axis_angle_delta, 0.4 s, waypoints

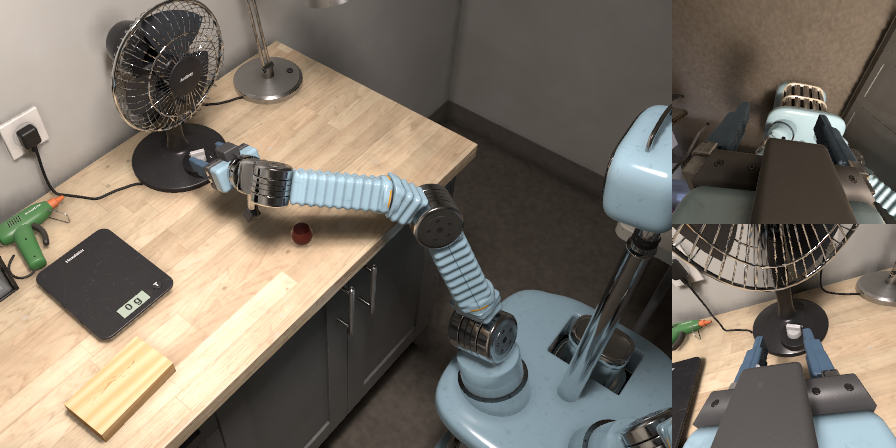R 285 -759 1021, -12 -92 -37, -99 13 0, 52. L 425 202 932, 0 0 -100, 0 -100 0, 94. Camera 899 99 2006, -49 -42 -76, -64 76 -1

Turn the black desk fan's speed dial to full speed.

right position: 0.3 1.1 0.9; rotation: 0.05 0.04 1.00 1.4
left position: 0.0 0.0 0.0; rotation: -0.93 -0.37 -0.10 0.1
